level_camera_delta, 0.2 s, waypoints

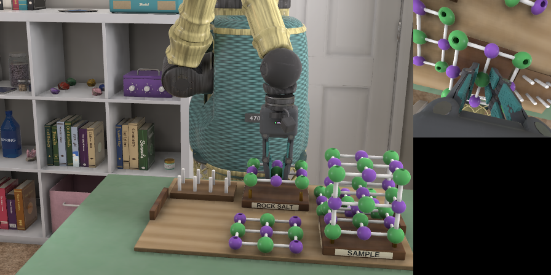R 159 414 1218, 0 100 0, -99 0 14, 24. Camera 490, 0 27 96, 100 -1 0

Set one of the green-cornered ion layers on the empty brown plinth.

R500510504500502500476
